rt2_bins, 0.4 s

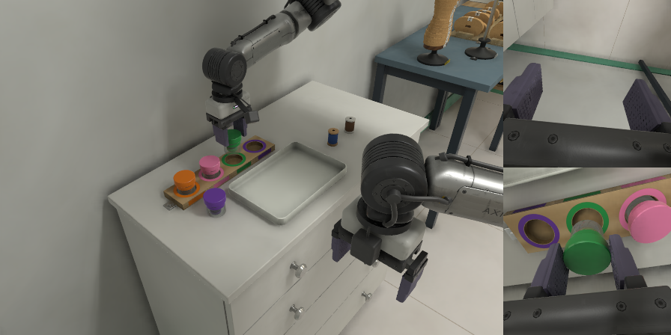R 283 -492 92, 0 0 -100, 100 -3 0, 48. L 448 -16 141, 0 0 -100, 0 100 0, 94. Base. Camera 823 136 618, -55 -57 -61, -69 72 -5

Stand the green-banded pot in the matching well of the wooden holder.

0 128 128 117 128 128 128 151 128 128 128 128 128 128 0 128 128 128
